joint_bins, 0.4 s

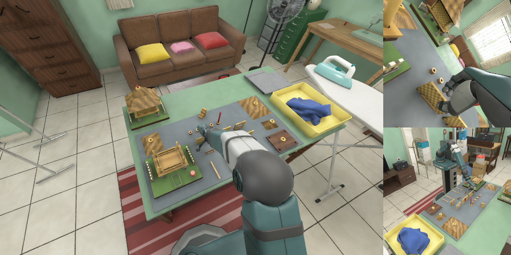R joints -79 51 91 -5 -21, 180 657 75, 23 9 -97, -10 99 7, 22, tips 15 28 124, 21 66 125, 5 65 125. Torso joints 655. Base. Head 72 54. Camera -37 242 803, 18 55 -81, 95 -32 0

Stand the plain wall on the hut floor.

128 134 126 123 128 60 128 128 128 128 128 128 128 128 128 128 128 128 128 128 128
